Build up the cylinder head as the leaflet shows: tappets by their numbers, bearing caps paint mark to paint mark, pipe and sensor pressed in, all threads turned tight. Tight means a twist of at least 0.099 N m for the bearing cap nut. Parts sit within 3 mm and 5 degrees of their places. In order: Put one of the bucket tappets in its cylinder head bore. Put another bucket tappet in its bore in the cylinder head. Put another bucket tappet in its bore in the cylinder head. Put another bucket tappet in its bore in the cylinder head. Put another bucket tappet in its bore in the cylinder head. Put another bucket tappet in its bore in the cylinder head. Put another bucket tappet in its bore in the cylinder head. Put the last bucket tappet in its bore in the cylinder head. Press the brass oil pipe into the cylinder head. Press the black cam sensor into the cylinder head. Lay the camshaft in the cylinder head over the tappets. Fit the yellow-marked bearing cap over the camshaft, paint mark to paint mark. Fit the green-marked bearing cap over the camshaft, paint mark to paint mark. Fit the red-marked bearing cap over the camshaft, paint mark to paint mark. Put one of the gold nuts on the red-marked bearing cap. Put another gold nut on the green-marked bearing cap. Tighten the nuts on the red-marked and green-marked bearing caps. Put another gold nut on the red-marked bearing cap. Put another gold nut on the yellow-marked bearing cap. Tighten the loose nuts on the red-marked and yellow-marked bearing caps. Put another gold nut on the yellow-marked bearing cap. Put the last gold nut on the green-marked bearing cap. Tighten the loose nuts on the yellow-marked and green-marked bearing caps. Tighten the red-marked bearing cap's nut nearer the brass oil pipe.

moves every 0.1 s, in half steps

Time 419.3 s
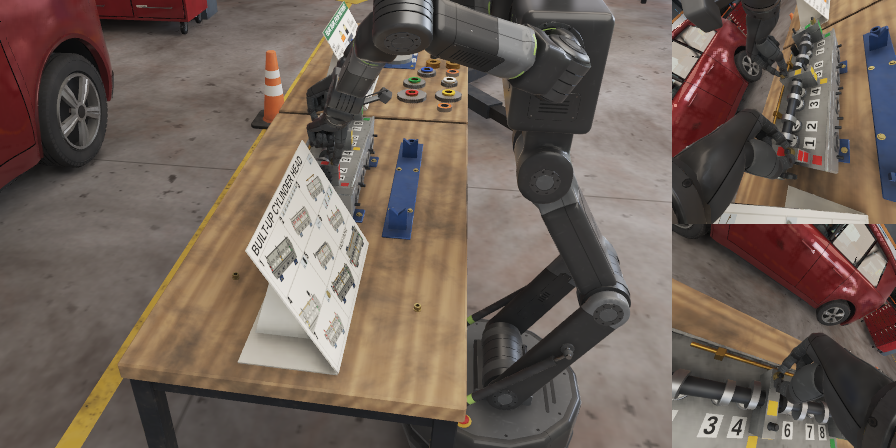C533 R489671630500600500410500543001t514535624i516558625m507545562r490542556l478542551e552603685 L496671578500600499541500409001t516465624i517442626m506455563r490457556l478458551e527570503

R503498500500528500500t505515495r500501499 L502498501502528501500t501484495i502513495
R501498498500534500500 L503498503500534500500t500482494i501515494
R501498498501536498500 L503496500500536500500t500480493e498592445
R501498498501536498500 L503498500500536500500e499584463
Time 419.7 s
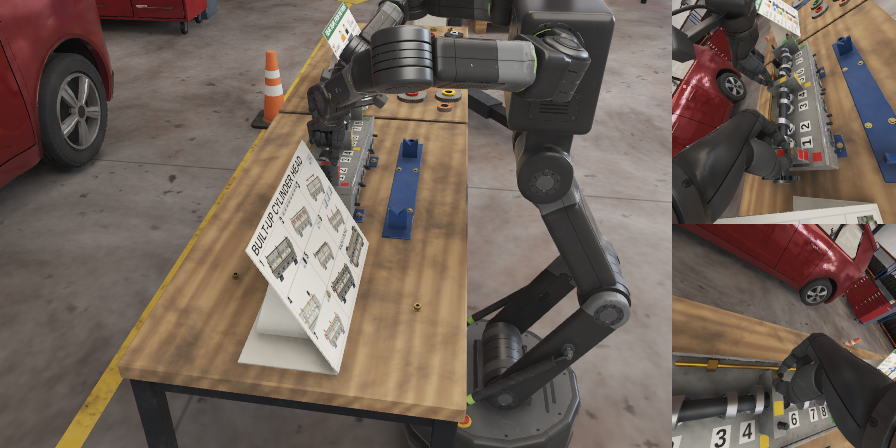C533 R489671630500600500423500564001t515535624i516558625m507545562r490543556l478542551e549605681 L496671579499600500518500402001t516465625i516443625m506455563r490457556l478458551e526584493

R503498500500536500500 L503498500501536498500t501481493e500576474
R503498500500542500500e481504467 L502496501501542498500e494574488
R503498500500566500500 L502498501500566500500e493588505
R501498498500590500500e470514432 L503498500500590500500
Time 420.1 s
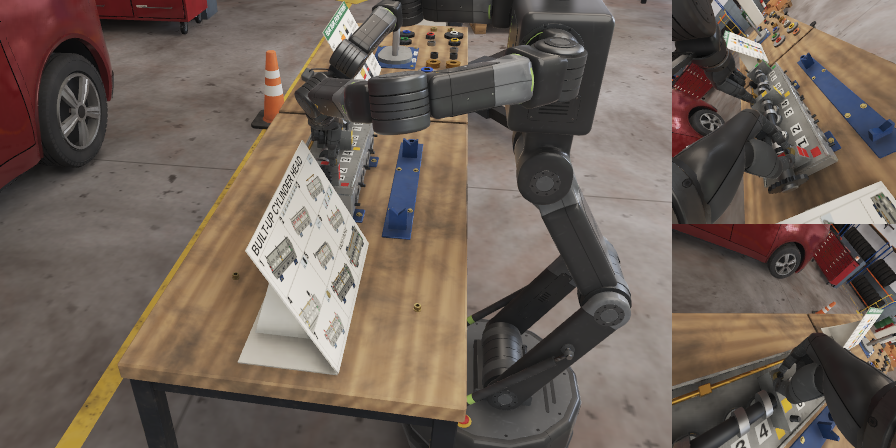C533 R489671630500600500455500589001t516535624i516558625m507545562r490543556l478542551e545607673 L496671579500600500477500403001t516465624i516442625m506455563r490457556l478458551e525601490

R501498498500602500500e467498420 L503498500500602500500
R503498500500604500500e472486421 L503498503500606500500
R503498500500590500500e477486430 L504498501500592500500
R503498500500572500500e484486443 L504496501498572499500
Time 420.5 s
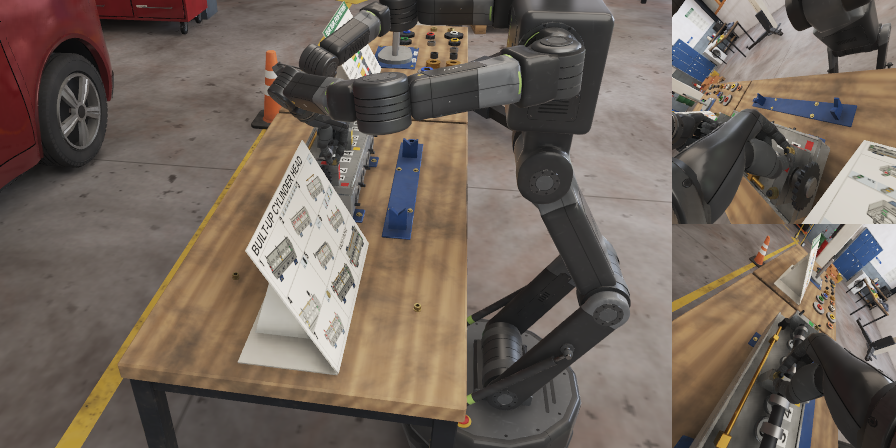C533 R489671629500600500523500597001t516535624i516558625m507545562r490543556l478542551e539605658 L496671579500600501420501440001t516464624i516442625m506455563r490457556l478458551e520607505

R503496500500542500500 L504496501498540499500e490510544
L504498501497514500500
Rt502515495
R502498501 Lt499485495i502514495
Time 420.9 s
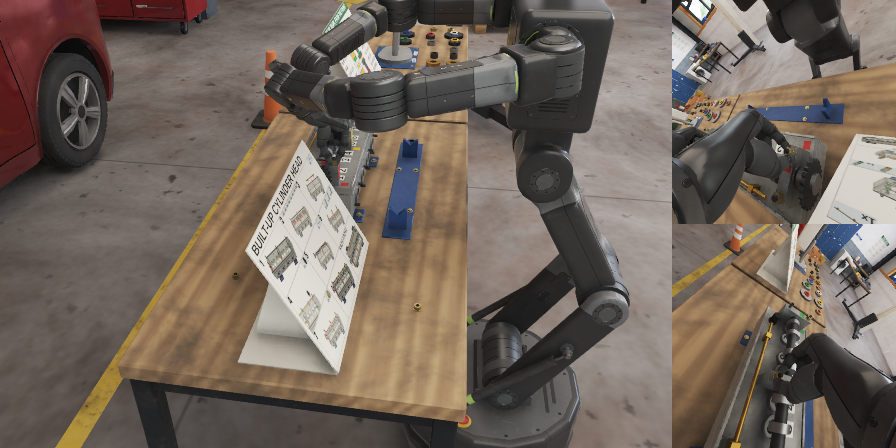C533 R489671629500600500535500594001t516535624i516558625m507545562r490543556l478542551e538604654 L496671579500600500413500450001t516464624i516442625m506455563r490457556l478458551e519608510

Rt501512496i502489496 Lt499491497i501509497
R502498501500498500500t501504499i501496499 L503496500500498500500t500497499i501503499
R502498501500488500500t501499500i500501500 L503496500500490500500t501500500i500499500
R502498501500454500500t501499500i500501500 L503498500500454500500t501501500i500499500
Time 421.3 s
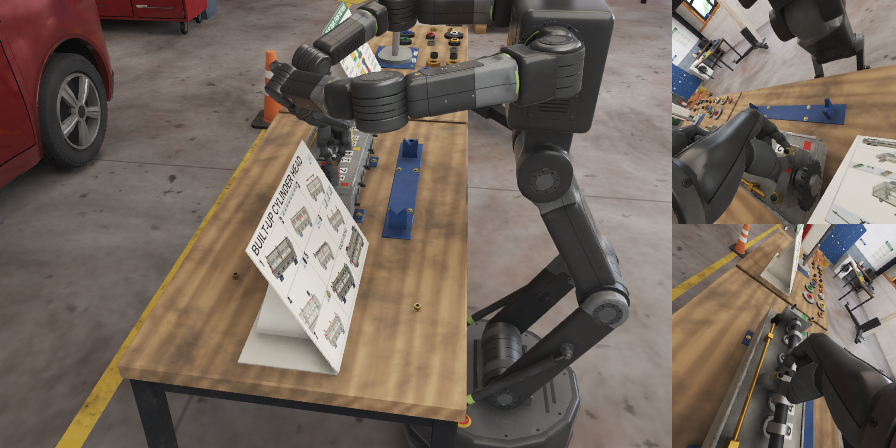C533 R489671629500600500527500596003t516534624i516560625m507545562r490543556l478542551e538604654 L497671579500600500417500444004t516466625i516440626m506455563r490457556l478458551e519608510

R502498501500416500500t501498500i500501500e510470544 L502498501499416502500t501501500i500498500e522490422
R503496503500398500500t500498500i500501500 L501498498500398500500t500502500i499498500
R504496501500398500500 L501496498502396501500t500502500i499497500
R502496501500410500500e524476560 L501496498502408501500e524466442
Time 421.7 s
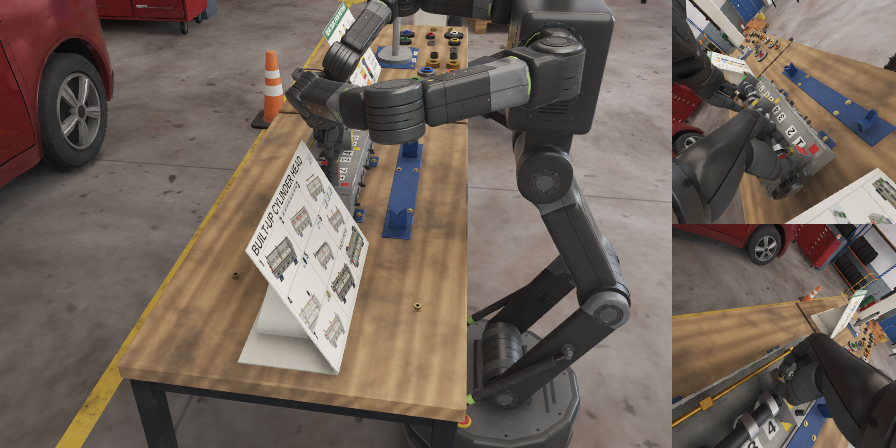C533 R489671629500600501457500590006t516532624i516562625m507545562r490543556l478542551e542598666 L496671578500600499475499403007t516468625i515437626m506455563r490457556l478458551e524605493

R500498503500422500500e512486530 L502496501502420501500m500500501e516446464
R500500503500428500500 L500498503500426500500m500499503r500501502l500501501
R503498503497436500500i499500500m500499505r500499504l500498504 L502498501500436500500t500501500m500502506r500502506l501502505
R503496503497444500500t499499500i499501500m500499504l500499503e526488544 L503496500502444501500i500501500m500504506r500501504l500501504
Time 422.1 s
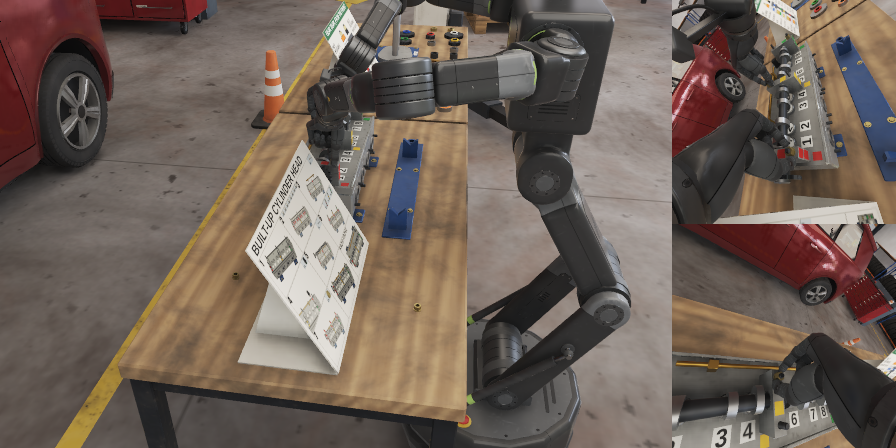C533 R489671629500600500418500557006t516532624i515561625m507544565r490542558l478540553e547594677 L496671578500600499525499403008t516469625i515436626m507456567r490459560l478460554e527594488

R502498501499448502500m500499507r500498506l501498505 L504496501502448501500m500501506r501503504l500501503e503478500
R502498501499448502500i500501500r500499503 L504498501501446498500m500500505r501502504l501502503e503520490
R503498500500438500500l500500502e516498521 L503502500500436497500m500499504l501501503e503560484
R501496498500428500500m500500502r500500502l500500502 L500498497500426500500r500500502
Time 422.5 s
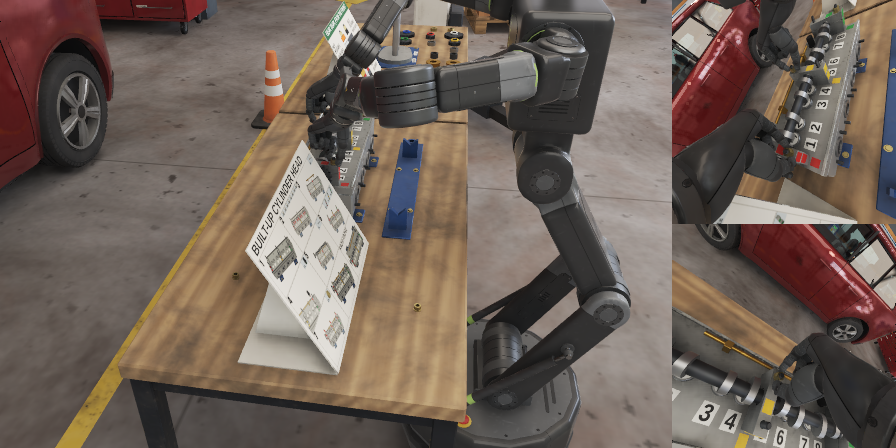C533 R488671629500600501401500517007t515531624i515563625m507543570r490541562l478540556e552592685 L497671578501600500564499423007t516469625i515437626m507457573r491461564l479462558e528596486

R502496501497424500500m500500502 L498496499500420503500r499499501l500500501
R503498503497424500500m499500502r500500502e527486530 L500496500500422503500r499499501l500500501
R503500503498424499500m499500502r500500502l500500502e517470514 L502498501499424502500r500499501l500500501
R502498501500432500500m500500502r500500502 L502498501498430499500
